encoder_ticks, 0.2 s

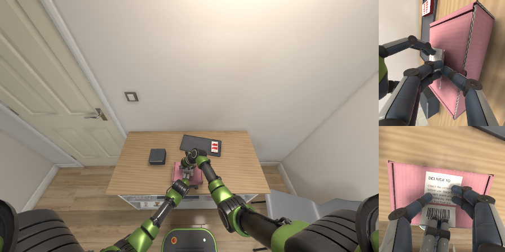R joints -20 15 66 38 -69 86, 543 5 99, 17 -2 -98, 19 -98 6, 36, tips 0 -27 145, 12 26 147, -12 26 147. L joints -35 -8 86 -3 -61 27, 479 7 101, 81 -18 -56, -56 2 -83, 0, tips 0 6 144, 12 -6 146, -12 -6 146. Torso joints 808. Base. Camera 112 0 1032, 67 -1 -75, -1 -100 0
1816,2218,2795,2475,1259,3023,36,0,-27,145,12,26,147,-12,26,147,1655,1955,3027,2012,1351,2355,0,0,6,144,12,-6,146,-12,-6,146,808,0,0,2048

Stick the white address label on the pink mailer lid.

1816,2227,2756,2483,1283,3003,36,0,-27,145,12,26,147,-12,26,147,1658,1959,3023,2016,1343,2351,0,0,-3,140,12,9,139,-12,6,140,808,0,0,2048
